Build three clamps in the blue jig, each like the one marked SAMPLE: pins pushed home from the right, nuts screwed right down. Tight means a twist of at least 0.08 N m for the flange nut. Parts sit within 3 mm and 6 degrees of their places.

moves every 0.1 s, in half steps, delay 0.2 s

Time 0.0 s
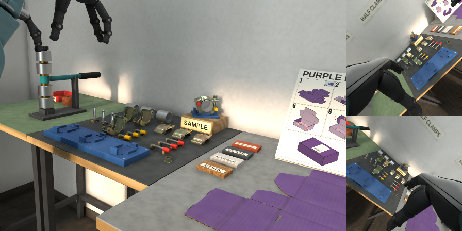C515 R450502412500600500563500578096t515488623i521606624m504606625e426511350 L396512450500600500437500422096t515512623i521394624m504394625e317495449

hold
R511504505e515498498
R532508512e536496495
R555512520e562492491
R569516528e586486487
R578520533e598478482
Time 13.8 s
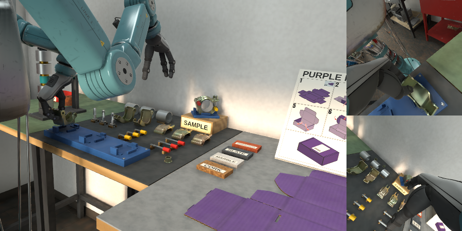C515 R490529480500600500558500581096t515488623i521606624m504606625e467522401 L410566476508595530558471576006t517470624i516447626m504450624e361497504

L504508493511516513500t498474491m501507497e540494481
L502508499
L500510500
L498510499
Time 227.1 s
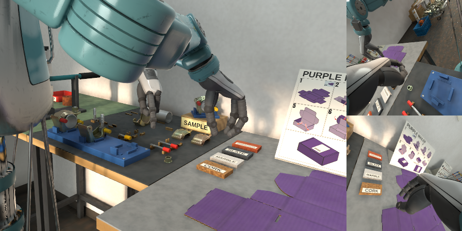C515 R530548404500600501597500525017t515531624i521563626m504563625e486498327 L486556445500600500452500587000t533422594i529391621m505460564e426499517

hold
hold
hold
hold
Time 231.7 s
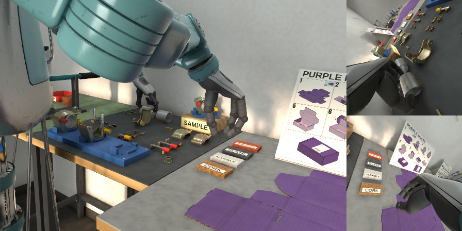C515 R530548404500600500597500525017t515531624i521563626m504563625e485498327 L478576552510598514418500558039t515491616i515416617m506456574e403494528

hold
hold
hold
L499500502
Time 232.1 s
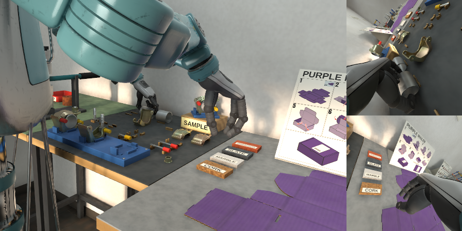C515 R530548404500600500597500525017t515531624i521563626m504563625e485498327 L478578552510598514418500558039t515491616i515416617m506456574e405496527

hold
L499500502
hold
L500500500
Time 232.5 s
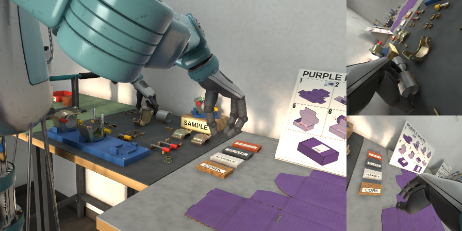C515 R530548404500600500597500525017t515531624i521563626m504563625e485498327 L478579553510598514418500558039t515491616i515416617m506456574e405496527

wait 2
Lt501494492i500505492
Lt502489491i501510491
Lt502489492i502511493
Lt501491496i501510497
Lt501496498i501506499
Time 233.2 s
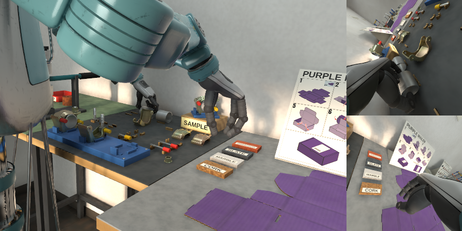C515 R530548404500600500597500525017t515531624i521563626m504563625e485498327 L478579553510598514418500558031t516485610i516422610m506456574e405496527

Lt500498500i500505500
Li500503500
Lt500499500
Lt500497500i500501500
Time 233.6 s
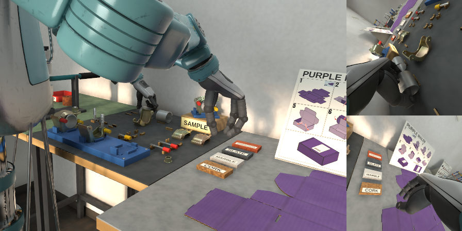C515 R530548404500600500597500525017t515531624i521563626m504563625e485498327 L478579553510598514418500558018t517477606i517431608m506456574e405496527

Lt500500499i500501500
Lt500498499i500503499m500500499
Lt500499500i500501500m500500501
L500486500t500498500i500502499m500500499
L500462500t501495499i501503499m500500497e485468519
L502438492t501498500i500499500m500500501
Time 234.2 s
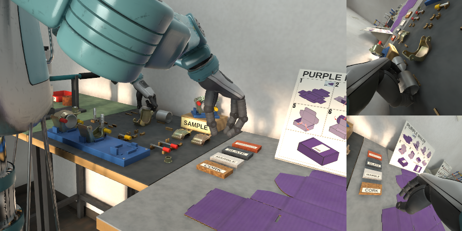C515 R530548404500600500597500525017t515531624i521563626m504563625e485498327 L478579553510598514418500558014t517475606i517435607m506457573e405496527

L505418481m500500502
L509420457i499497501
L515432434
L518446416i499498500
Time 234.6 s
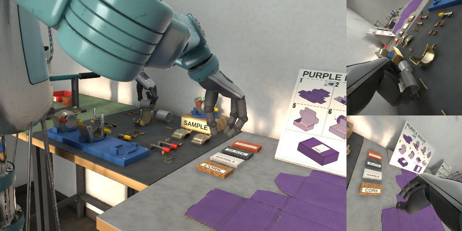C515 R530548404500600500597500525017t515531624i521563626m504563625e485498327 L478567551510598515418500557011t518472606i518434607m506457574e399487532

L520450408i500499500
L519454410t499500500
L518456414
L517462426i500501500
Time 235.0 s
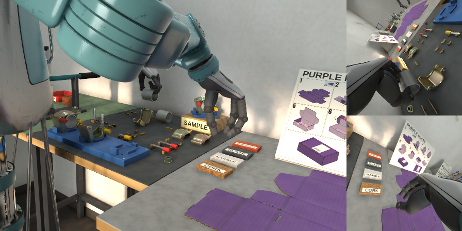C515 R530548404500600500597500525017t515531624i521563626m504563625e485498327 L482554535510598515418500558013t518472606i517432608m506457575e394479535

L513472443
L507482465
hold
Li500501499
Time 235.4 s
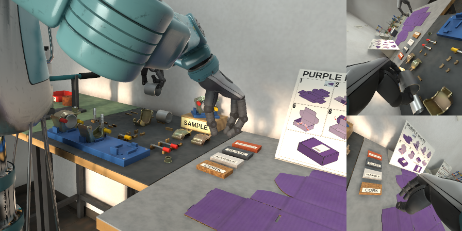C515 R530548404500600500597500525017t515531624i521563626m504563625e485498327 L485547519510598515418500558013t517473607i517433608m506457575e395477535

hold
hold
Li500501500
hold
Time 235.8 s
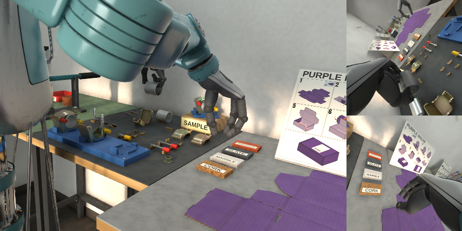C515 R530548404500600500597500525017t515531624i521563626m504563625e485498327 L486546518510598515418500558013t517473607i517433608m506457575e395477535

B499499502
B497498504
L501498498 B496497506
B495496507
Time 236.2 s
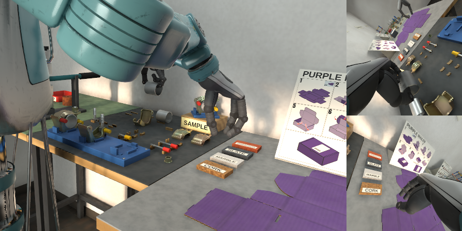C515 R530548404500600500597500525017t515531624i521563626m504563625e485498327 L486546518510598514418500558012t517473607i517433608m506457575e394477535

Lt501500500 B495496509
B494495510
B493494511
Lt500500499 B492494512
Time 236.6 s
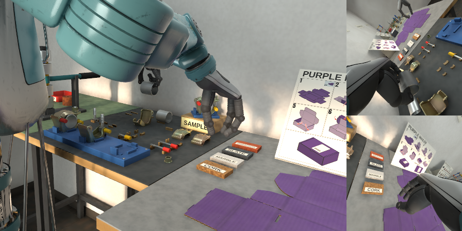C515 R528548405500600500596500527017t515531624i521563626m504563625e485498327 L481546517510598515417500556013t517473607i517433608m506457575e390477533

B492494512
B492494512
B493494512
B493494512
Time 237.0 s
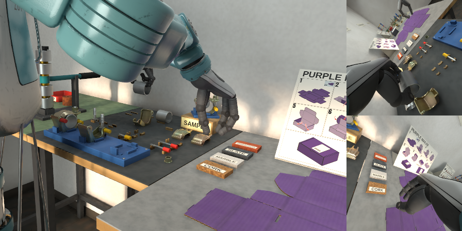C515 R526548406500600500595500530017t515531624i521563626m504563625e486498326 L475546517509598515415500553013t518473606i517433608m506457575e383477529

Lt499499500 B493495511
B494495510
B495496508
B496497507
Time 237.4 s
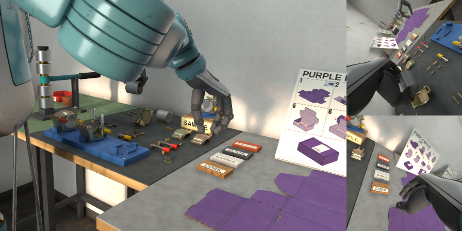C515 R523548407500600500594500534017t515531624i521563626m504563625e486498326 L469546516509598515413500550013t518473606i517434608m506457575e375477525

B497497505
B498498503
B498499502
B495497507
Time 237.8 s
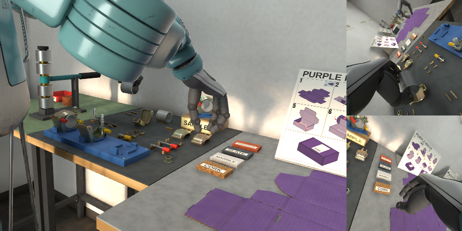C515 R521548408500600500593500536017t515531624i521563626m504563625e486498326 L464546516508598515412500547012t517472606i517434608m506457575e371477523

Lt500500501 B489491517
B486488523
B489491517
hold
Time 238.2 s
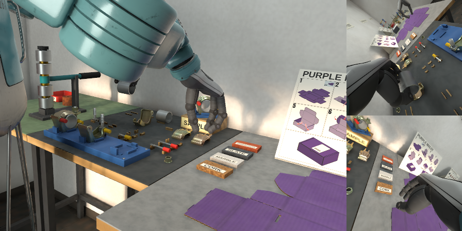C515 R520549409500600500593500538017t515531624i521563626m504563625e486498326 L461546516508598515411500546012t517472606i517434608m506457575e366477520

hold
Lt500500499
hold
hold
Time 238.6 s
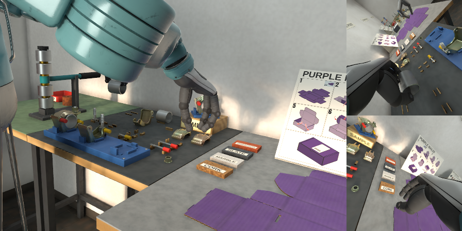C515 R516548409500600500591500542017t515531624i521563626m504563625e486498326 L453546514508598516409500542013t517473607i517434608m506457575e360477516

Li500500499
hold
hold
hold
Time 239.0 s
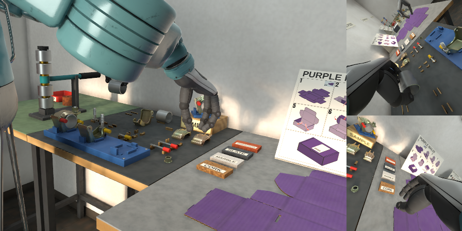C515 R517548410500600500591500542017t515531624i521563626m504563625e486498326 L453546514508598516409500542013t517473606i517434608m506457575e361477516

hold
hold
L494504476500502500500i500500501
L489506448500504500500
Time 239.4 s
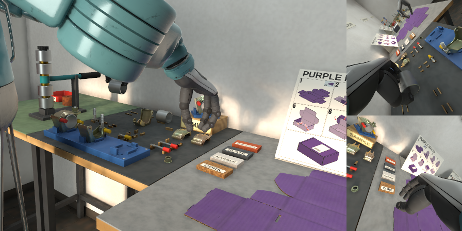C515 R517548410500600500591500542017t515531624i521563626m504563625e486498326 L453546514508598516409500542013t517473606i517433607m506457575e361477516

L483508421499508502500
L481510406498508501500i500501500
L480512400498508501500t501499500
L479512397498510499500
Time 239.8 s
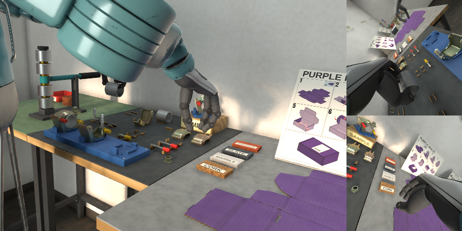C515 R517548410500600500591500542017t515531624i521563626m504563625e486498326 L451547504508598516411500545013t517473606i517433608m506457575e359477516

L480510396498510499500
L479512397498510501500
L481518404498508501500
L484524417498508501500
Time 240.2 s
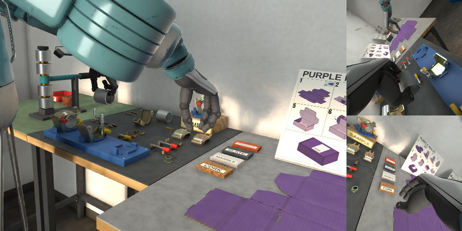C515 R517548410500600500591500542017t515531624i521563626m504563625e486498326 L447549485508599514414500550012t518473606i517434608m506457575e359481515

L490532450
L495538480t499500499i500500499
L499526498
hold
